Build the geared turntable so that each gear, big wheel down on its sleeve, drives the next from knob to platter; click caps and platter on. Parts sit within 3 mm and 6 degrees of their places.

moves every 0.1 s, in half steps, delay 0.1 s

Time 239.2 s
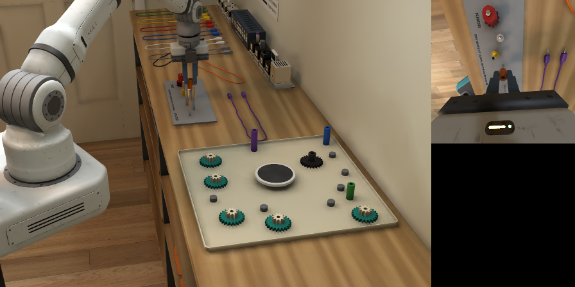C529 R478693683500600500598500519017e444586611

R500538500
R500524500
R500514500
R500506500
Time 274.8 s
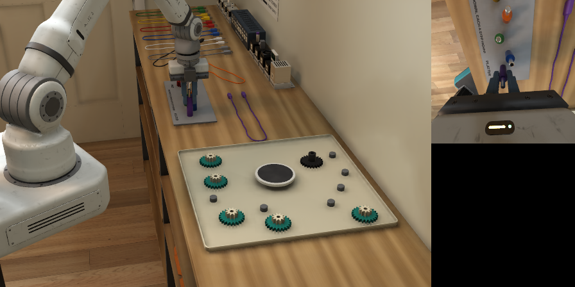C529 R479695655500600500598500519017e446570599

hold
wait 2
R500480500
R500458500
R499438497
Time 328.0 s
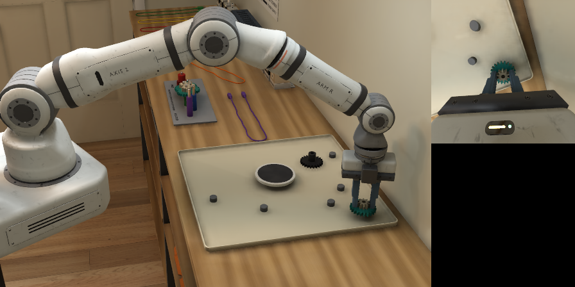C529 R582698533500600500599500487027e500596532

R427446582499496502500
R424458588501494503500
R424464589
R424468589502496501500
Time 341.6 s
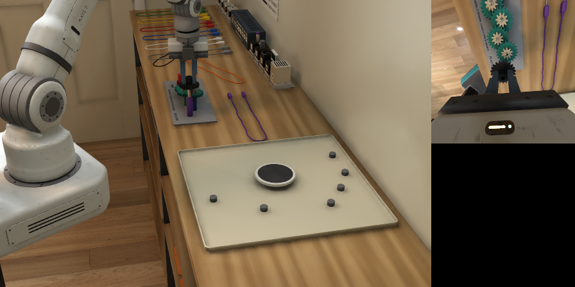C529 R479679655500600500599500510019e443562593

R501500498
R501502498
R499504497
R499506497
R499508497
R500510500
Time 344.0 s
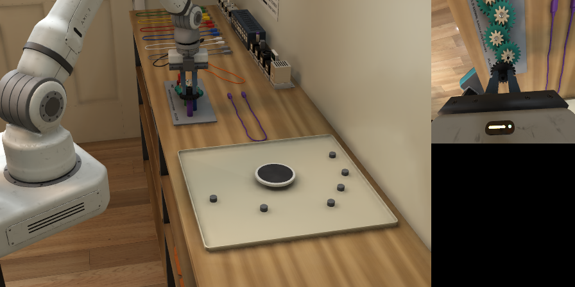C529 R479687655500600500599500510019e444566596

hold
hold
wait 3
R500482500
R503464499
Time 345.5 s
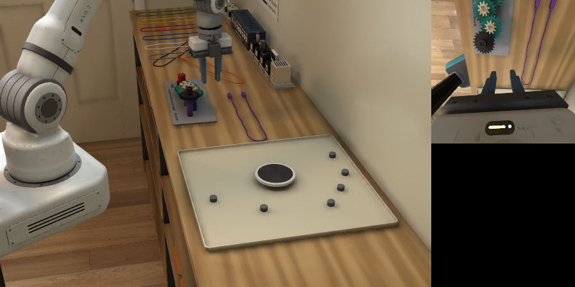C529 R497672642500600500593500538030e449559585

R574506453501460498500
R573510455499460497500
R573512455498462499500
R573514455500460500500
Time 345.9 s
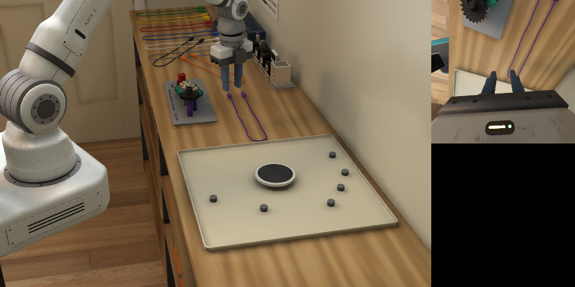C529 R512674633500600500578500562030e456561581

R573516455500460500500
R573516455501460498500
R573518455499460497500
R575520456498460499500
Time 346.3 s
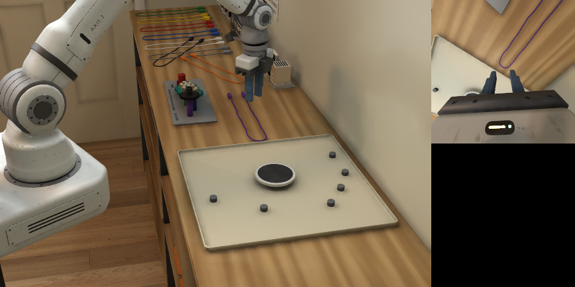C529 R527677624500600500558500581030e465566577

R575520456500460500500
R574522457500462500500
R574522457501462498500
R574526457499460497500
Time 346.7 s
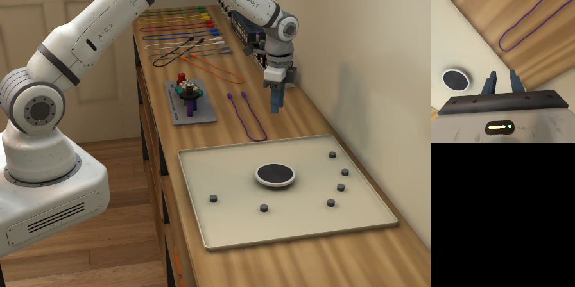C529 R542682615499600500533500594030e474572574

R576526458501460498500
R576528458500460500500
R579532457500462500500
R581536456499464497500
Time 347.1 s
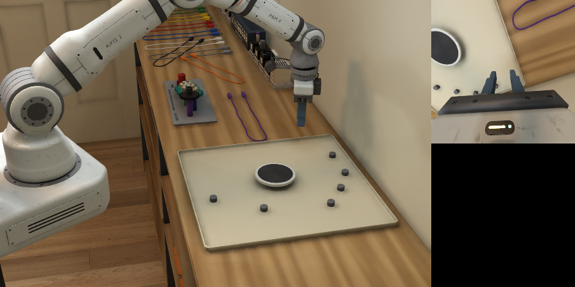C529 R555686608499600500509500600030e484582570

R583542457499474497500
R578544459501484498500
R555542471
R533530483
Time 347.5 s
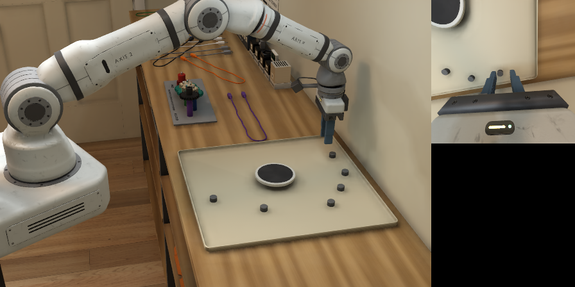C529 R572695599500600500490500599030e494598567

R512516496
hold
hold
R498498499
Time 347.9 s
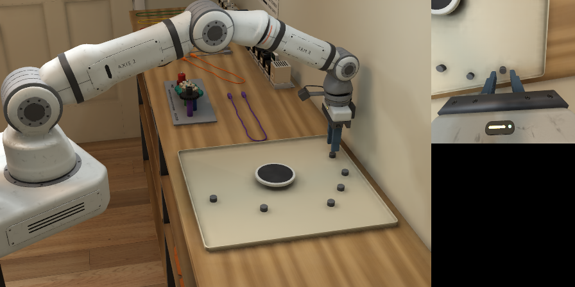C529 R576699597500600500489500599030e496605566

R500500500
R501516498
R503532499
R501536498
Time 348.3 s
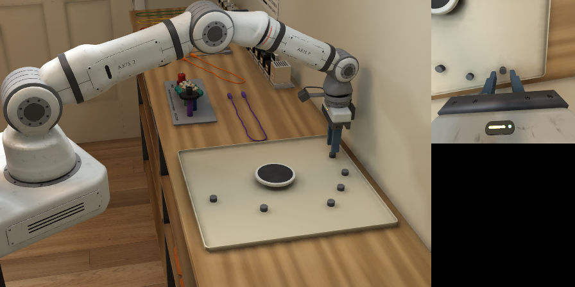C529 R576701597500600500489500599030e496605566

R500528500
R500514500
hold
R500500500
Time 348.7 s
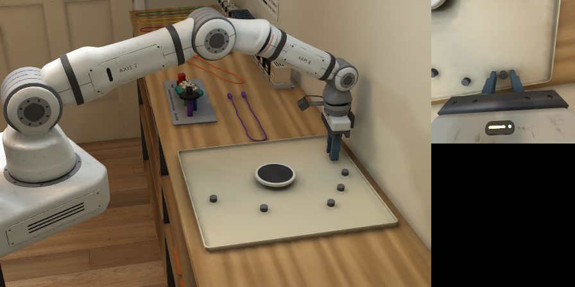C529 R577706597500600500489500599030e497609566

R498500499500500500479
hold
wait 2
R500498500
hold
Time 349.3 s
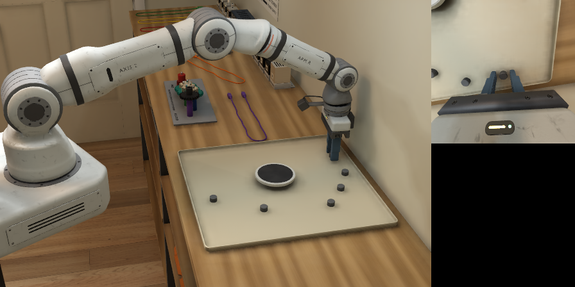C529 R576706597500600500489500599030e497609566

hold
hold
hold
hold
R496484500
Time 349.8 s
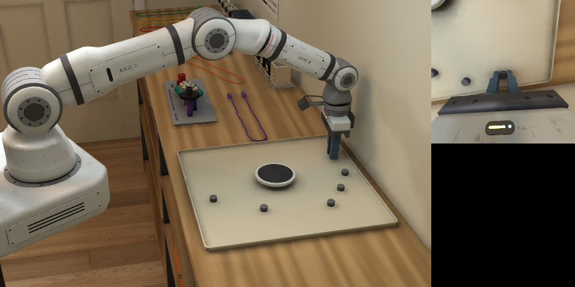C529 R577706597500600500489500599017e497609566

R490464504
R467440521500502500500
R446430540499506502500
R428434559499516502500
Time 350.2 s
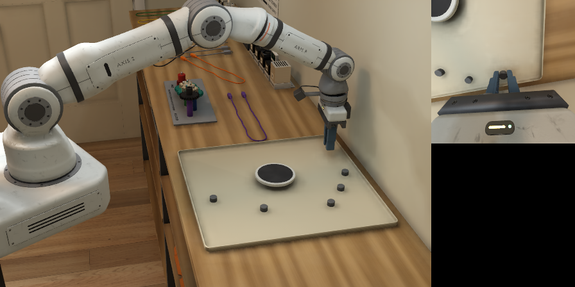C529 R572698600500600501490500600017e495602566

R419448570499526502500
R414462577500532500500
R412468580500534500500
R411474582499536502500
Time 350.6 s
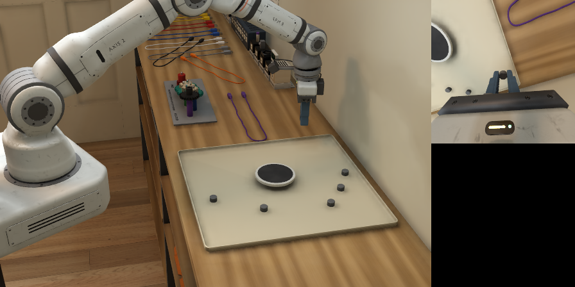C529 R556688614501600500508500600017e485587573

R413478583501538503500
R412484585501538503500
R412486585502538501500
R414488587500538500500
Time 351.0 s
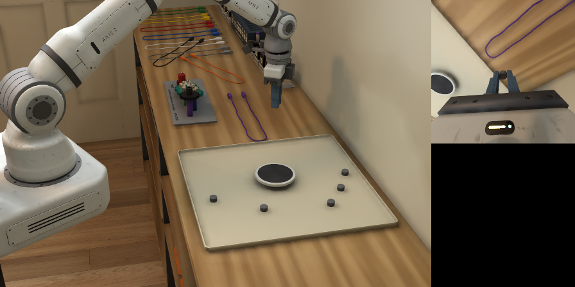C529 R538684631500600500534500594017e475580581

R414490586500538500500
R414492587500538500500
R415494588502538501500
R415498588501540503500
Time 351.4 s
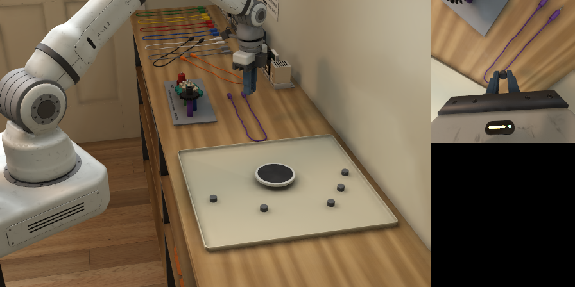C529 R521682649501600499558500581017e466577590

R417500589501540503500
R417500589500540500500
R417500589500538500500
R418504592502540501500
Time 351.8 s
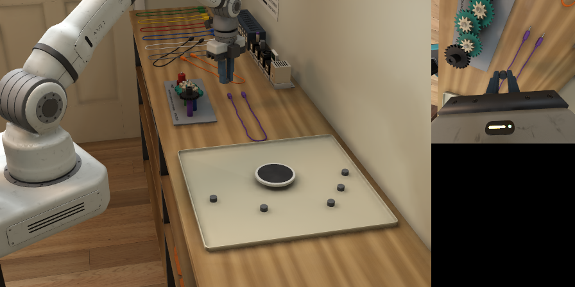C529 R504682667500600499579500562017e457579599

R420506592502540501500
R420508592502540501500
R420510592500538500500
R422514593500536500500
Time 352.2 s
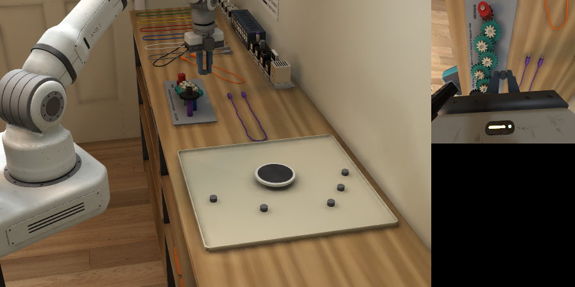C529 R490683683500600500591500541017e449586609

R426516593502532501500
R431522588502520501500
R438526580502510501500
R458528558
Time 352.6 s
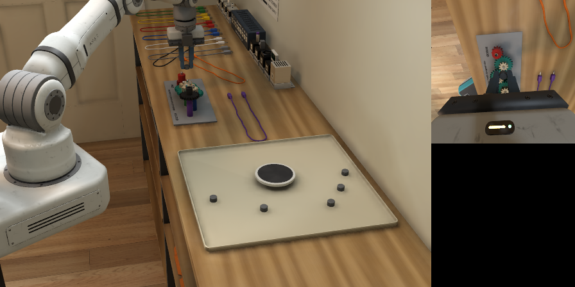C529 R473687704500600500598500520017e442602619

R479524535
R495514513
hold
hold
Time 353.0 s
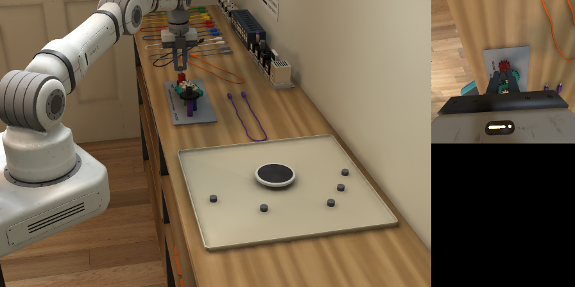C529 R469691711500600500598500519017e439617624

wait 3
R503500499
R506500500
R506502500
R504506502
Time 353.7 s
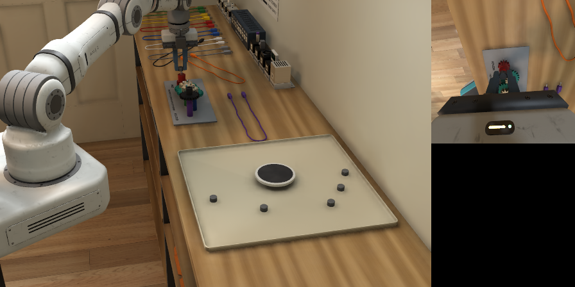C529 R470691711500600500598500519017e439617624

R500508500
R500510500
R500510500
R500512500
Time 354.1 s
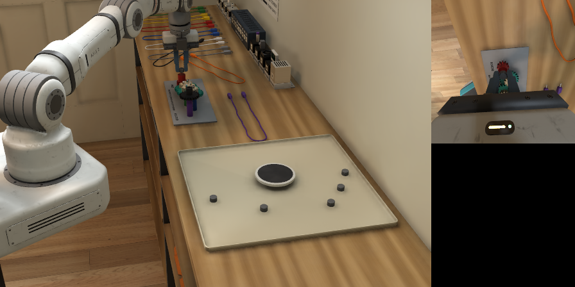C529 R470692711500600500598500519017e439619624

R500512500
R501512498
R501510498
R501514498
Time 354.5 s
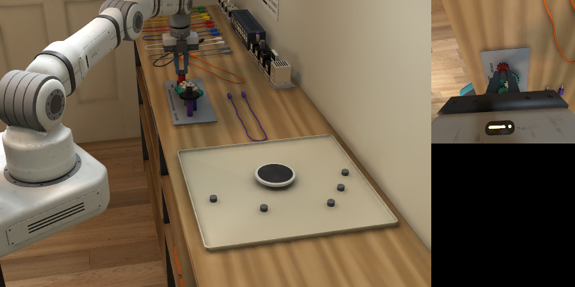C529 R470694711500600500598500519017e439620624

R501516498
hold
hold
R501506498
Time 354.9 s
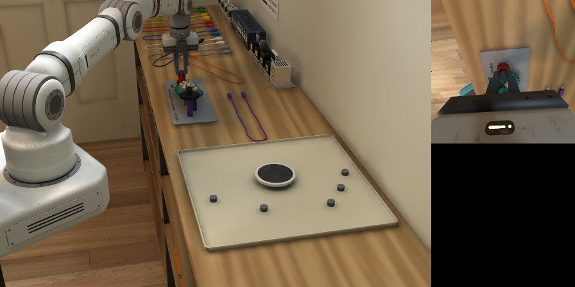C529 R470695711500600501598500519017e439620624

R501498498
R501496498
hold
hold
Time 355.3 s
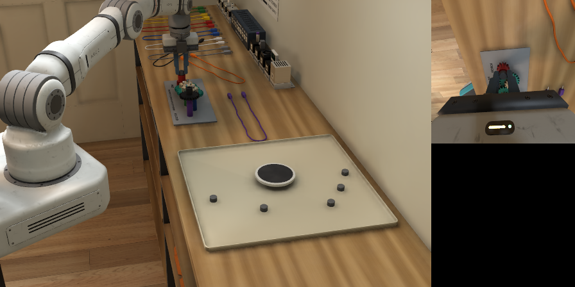C529 R470695711500600500598500519017e439620624

R501496498500500500515
R501496498500500500511
hold
R500498500
hold
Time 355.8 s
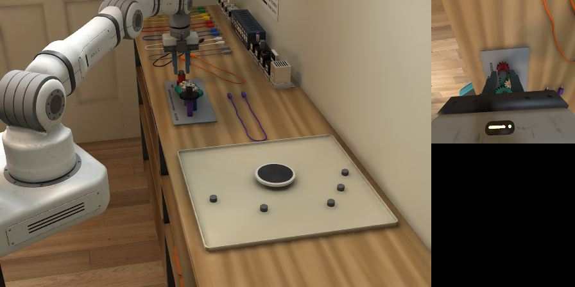C529 R470694711500600500598500519028e439619624

hold
hold
hold
hold
R500480496
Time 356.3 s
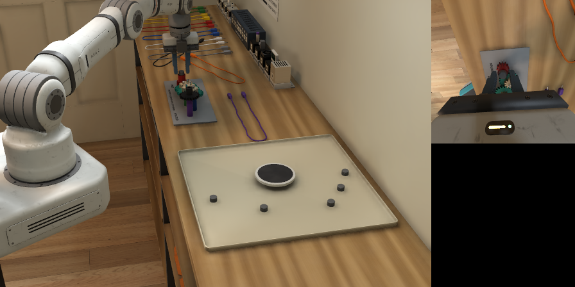C529 R470694711500600500598500519028e439620624

R502460490
R508442466
R512442440
R516444416
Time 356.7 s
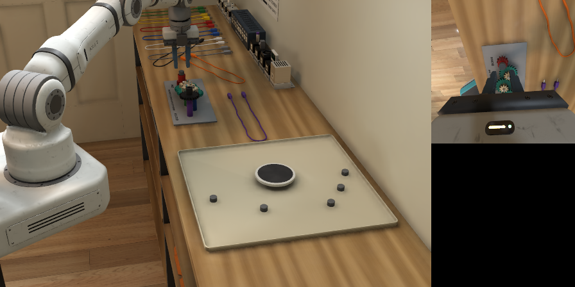C529 R471687707500600500598500519028e440610623

R516454398
R519466387
R522474381
R520482380
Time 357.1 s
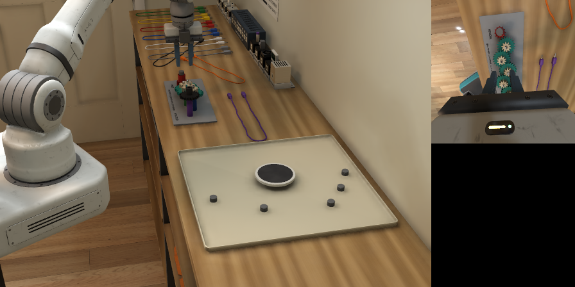C529 R474678686500600501598500519028e441582610

R520488380
R522492379
R522494379
R522498379498498499500
